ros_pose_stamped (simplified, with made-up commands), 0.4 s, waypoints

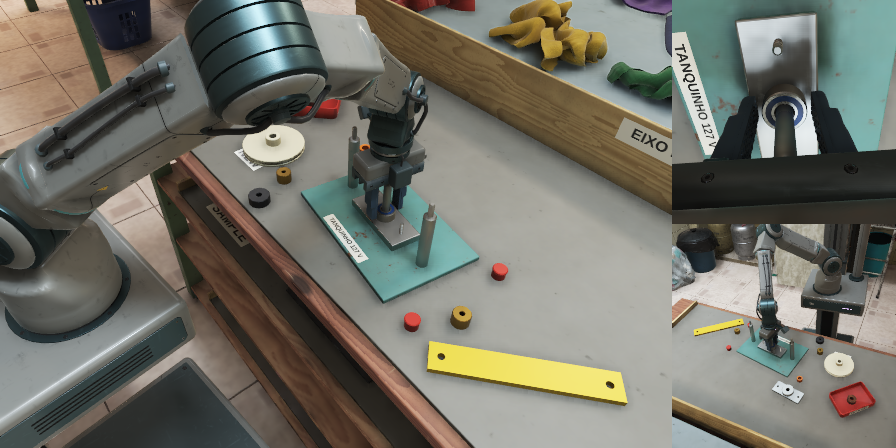R 539 -172 55, 1 0 -100, 96 -28 1, 42. Base. Camera 14 -579 661, 50 50 -70, 71 -70 0
pose: {position: {x: 0.5387, y: -0.1722, z: 0.0554}, orientation: {x: 0.800, y: 0.601, z: 0.005, w: 0.001}}
gripper: {position: 0.0425}
base: {forward: 0.0000, left: 0.0000, turn_left: 0.000}

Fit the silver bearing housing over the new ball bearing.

pose: {position: {x: 0.5379, y: -0.1732, z: 0.0727}, orientation: {x: 0.800, y: 0.600, z: 0.006, w: -0.001}}
